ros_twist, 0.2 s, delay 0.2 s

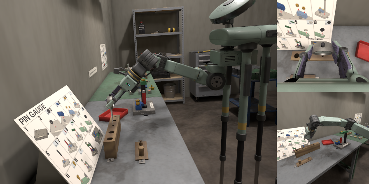R 782 410 182, 70 6 -71, 9 -100 0, 55. Base. Camera 585 1281 446, 8 -97 -25, -100 -7 -7

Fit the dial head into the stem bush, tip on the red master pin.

twist: {linear: {x: -0.065, y: -0.198, z: 0.090}, angular: {x: 0.00, y: 0.00, z: 0.00}}
gripper: {position: 0.045}
cmd_vel: {linear: {x: 0.000, y: 0.000}, angular: {z: 0.00}}
